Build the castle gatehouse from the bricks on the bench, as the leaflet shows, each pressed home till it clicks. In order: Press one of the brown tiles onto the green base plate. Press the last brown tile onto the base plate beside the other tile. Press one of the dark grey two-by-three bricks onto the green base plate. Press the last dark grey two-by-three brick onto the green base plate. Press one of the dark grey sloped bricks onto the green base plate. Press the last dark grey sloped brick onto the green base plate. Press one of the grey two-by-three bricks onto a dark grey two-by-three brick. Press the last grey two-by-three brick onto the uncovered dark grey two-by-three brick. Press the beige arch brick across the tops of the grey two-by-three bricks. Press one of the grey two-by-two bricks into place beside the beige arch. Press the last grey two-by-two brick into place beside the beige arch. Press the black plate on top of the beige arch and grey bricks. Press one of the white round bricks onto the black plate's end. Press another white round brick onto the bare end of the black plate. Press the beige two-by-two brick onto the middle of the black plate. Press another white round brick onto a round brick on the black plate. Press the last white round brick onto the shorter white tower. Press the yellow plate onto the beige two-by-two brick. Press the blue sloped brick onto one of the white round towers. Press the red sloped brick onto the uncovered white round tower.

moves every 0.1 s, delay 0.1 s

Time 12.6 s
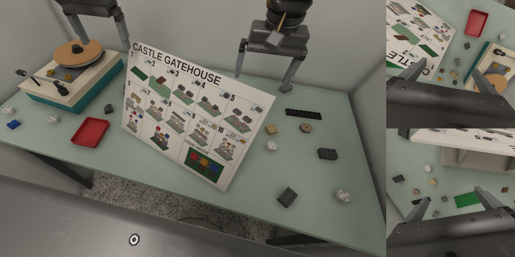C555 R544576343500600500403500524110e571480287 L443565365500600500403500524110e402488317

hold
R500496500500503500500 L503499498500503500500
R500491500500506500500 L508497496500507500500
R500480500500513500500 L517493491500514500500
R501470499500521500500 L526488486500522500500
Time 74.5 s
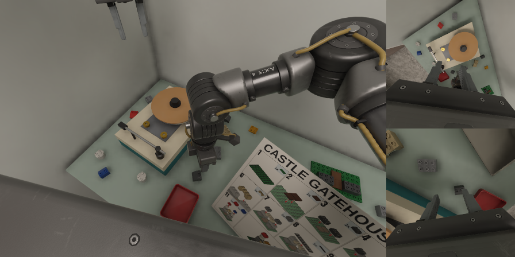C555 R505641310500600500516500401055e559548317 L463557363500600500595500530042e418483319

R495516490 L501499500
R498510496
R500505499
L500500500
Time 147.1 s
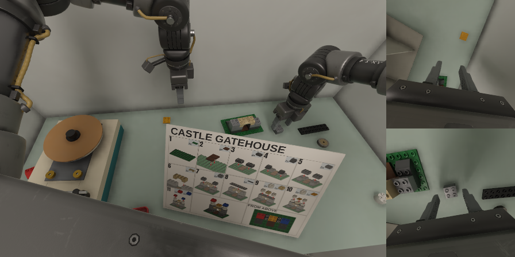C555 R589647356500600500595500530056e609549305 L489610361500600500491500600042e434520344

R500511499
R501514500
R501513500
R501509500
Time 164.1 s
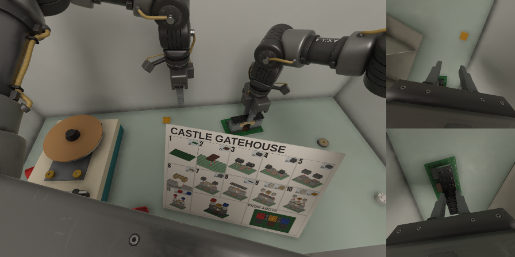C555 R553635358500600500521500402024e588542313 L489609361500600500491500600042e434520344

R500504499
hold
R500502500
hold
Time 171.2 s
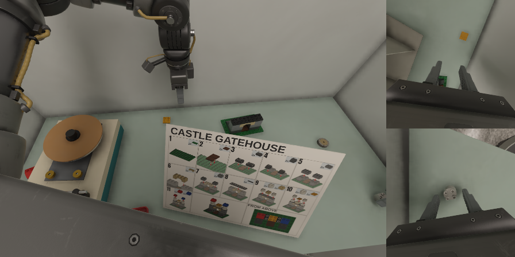C555 R655652285500600500417500444055e657551232 L489610361500600500491500600042e434520344

R500506500
R500503500
hold
hold
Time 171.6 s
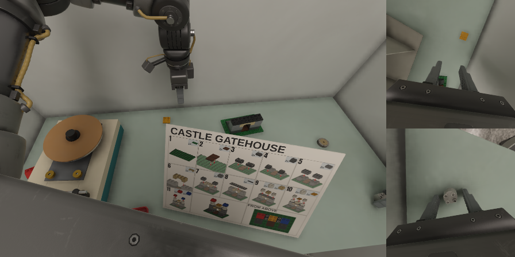C555 R655653285500600500417500444055e657552233 L489610361500600500491500600042e434520344

hold
R500499500500500500460
R500499500500500500460
R500499500500500500460
R500500500500500500460
R500500500500500500467
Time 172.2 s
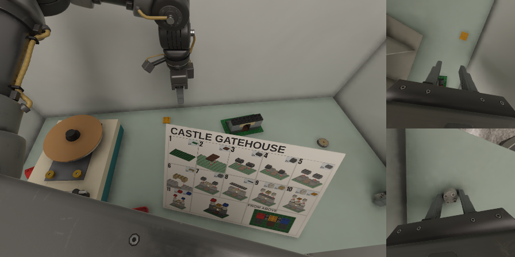C555 R655653285500600500417500444031e657552233 L489610361500600500491500600042e434520344

hold
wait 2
R499495500
R499488500
R498478501500499500500
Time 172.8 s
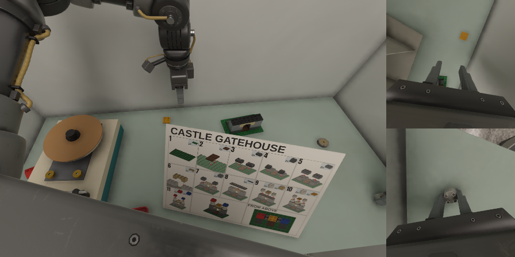C555 R655652285500600500417500444030e657551232 L489610361500600500491500600042e434520344

R495473504499498500500
R486473512500495500500
R475479520500491500500
R465486528499487500500
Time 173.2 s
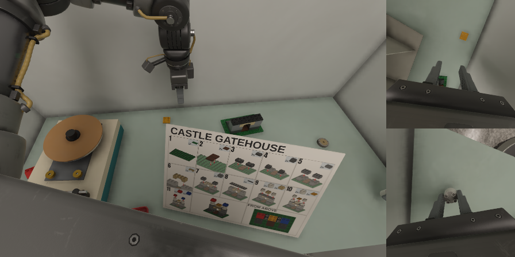C555 R652642288500600500420500440030e657548234 L489609361500600500491500600042e434520344

R458491534499485500500e491492543
R455493537500484500500e488492547
R454493538500483500500e486491548
R454494536500483501500
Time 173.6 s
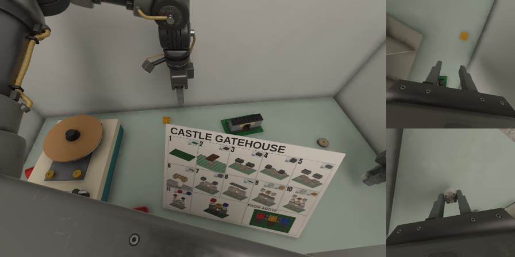C555 R636639301501600500434500425030e653545251 L489610361500600500491500600042e434520344

R455494536500483501500
R455494536500483500500
R455494537500483500500
R454494537500483500500e470494547
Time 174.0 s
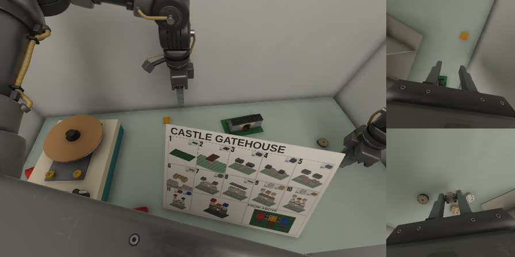C555 R618637316500600499453500412030e644544270 L489610361500600500491500600042e434520344

R455493537501484501500e470493542
R455493537501484500500e467492541
R455493536501484500500
R455494537500483500500
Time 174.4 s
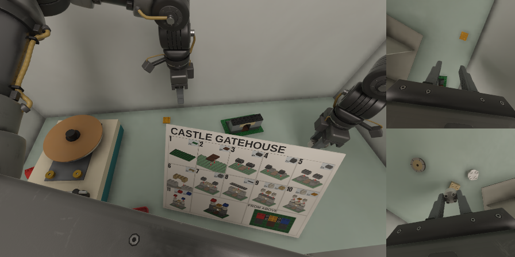C555 R601634330500600500474500403030e631541287 L489609361500600500491500600042e434520344

R455494537500483500500
R455494537500483500500
R455493536501484500500
R456494536501484500500
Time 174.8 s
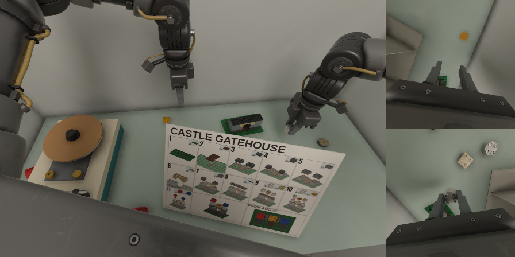C555 R583632345500600499497499400030e614540301 L489609361500600500491500600042e434520344

R457495535501484500500
R463498530500486500500
R472502522500490500500e464499515
R484505513500494500500
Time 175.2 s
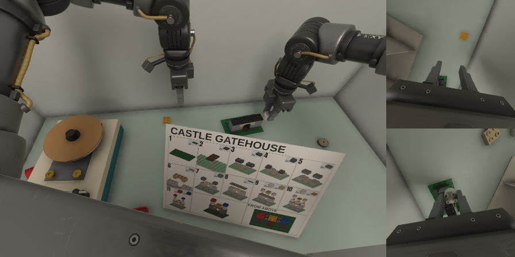C555 R568630358500600500517500401030e597540310 L489609361500600500491500600042e434520344

R494505506
R499504501
hold
hold
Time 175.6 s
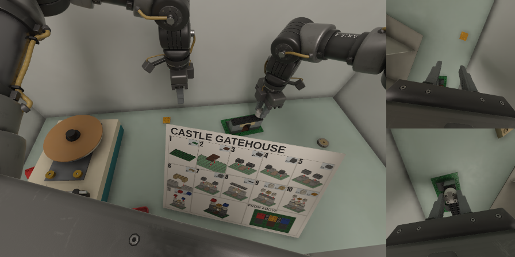C555 R565632360500600500520500402030e594541311 L489610361500600500491500600042e434520344

hold
R500500500
R500501500
R501503500
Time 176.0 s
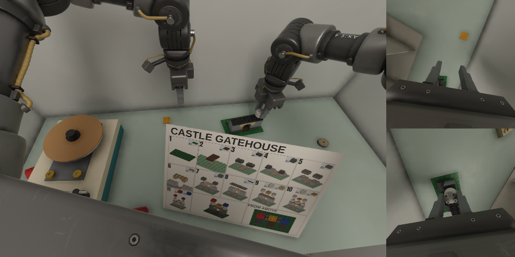C555 R565632360500600500520500402030e594541311 L489610361500600500491500600042e434520344

R500504500
R500504500
R500504500
R500504499
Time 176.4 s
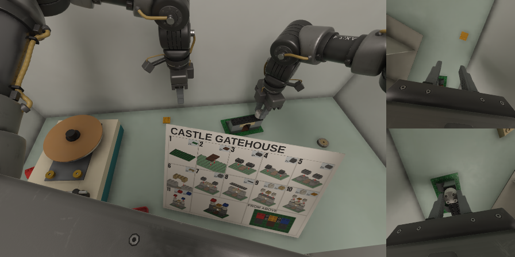C555 R565634360500600500520500402030e594542312 L489610361500600500491500600042e434520344

R500503499
hold
R500501500
hold
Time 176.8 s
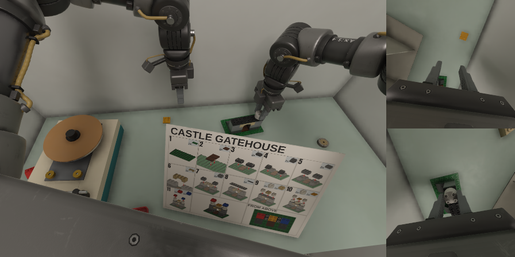C555 R565635360500600500520500402030e594542312 L489610361500600500491500600042e434520344

hold
R500499500
R500497500
hold
R500499500500499500500
R500501500
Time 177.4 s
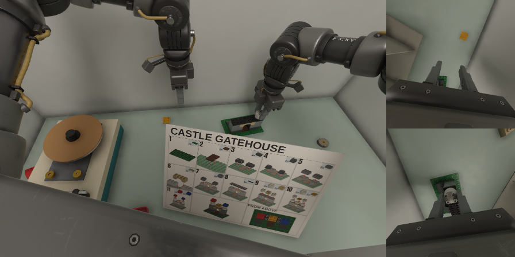C555 R565634360500600500520500402030e594542312 L489610361500600500491500600042e434520344

R500502500
R500504500
R500506500
R500507500
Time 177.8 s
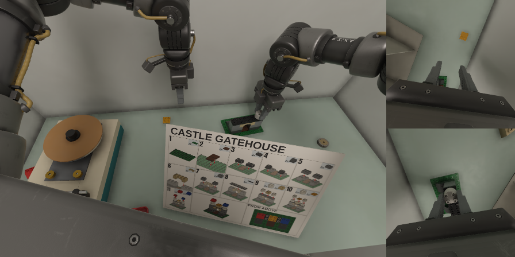C555 R565635361500600500521500402030e594543312 L489610361500600500491500600042e434520344

R500509500
R500509500
hold
hold
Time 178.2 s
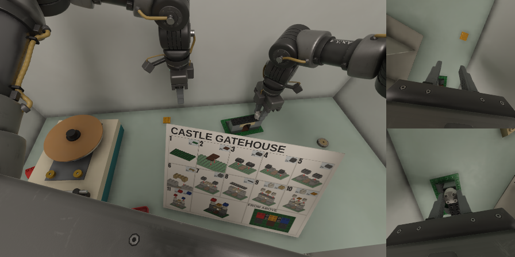C555 R565636361500600500521500402030e594543312 L489610361500600500491500600042e434520344

R500503500
R500500500500500500513
hold
hold
hold
